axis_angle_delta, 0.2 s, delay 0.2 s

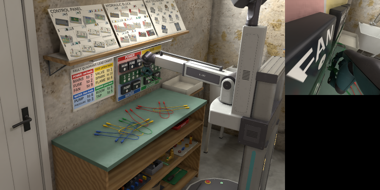R 843 -197 220, 43 14 -89, -11 -97 -21, 0, tips 16 38 103, 23 59 103, 7 32 73, -8 30 67, -17 31 59. Base. Camera -436 1900 1027, 48 -79 -37, -85 -53 2

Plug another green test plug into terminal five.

position: 0.9 0.1 0.0; rotation: 0.01 0.25 0.97 0.2; gripper: 0.0; thumb: 0.4 1.8 -1.1; index: -0.1 -1.6 -1.0; middle: 0.0 0.0 -0.3; ring: 0.0 -0.1 -0.4; little: 0.1 0.0 -0.1
base: 0.0 0.0 0.0
